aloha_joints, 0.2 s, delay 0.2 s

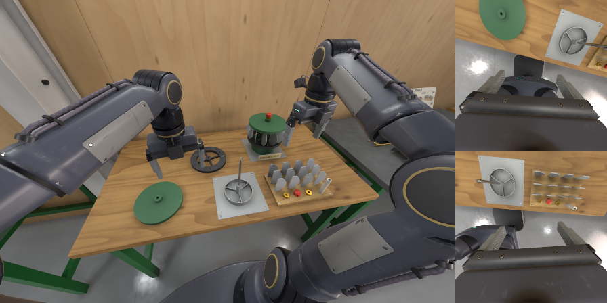R joints 33 -3 23 73 -19 105 -16, 335 -390 382, 0 0 -100, 0 -100 0, 110. L joints -54 25 -13 72 -9 97 42, 378 -9 344, 0 0 -100, 0 -100 0, 110. Torso joints 504. Base. Camera 51 -31 673, 70 -26 -66, -35 -94 0
[-0.944, 0.439, -0.228, 1.255, -0.164, 1.693, 0.724, 1.00, 0.575, -0.056, 0.402, 1.275, -0.334, 1.839, -0.273, 1.00, 0.504, 0.000, 0.000, 0.000]

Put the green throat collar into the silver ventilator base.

[-0.946, 0.441, -0.228, 1.251, -0.164, 1.696, 0.727, 1.00, 0.577, -0.055, 0.399, 1.274, -0.333, 1.840, -0.278, 1.00, 0.504, 0.002, -0.005, -0.020]
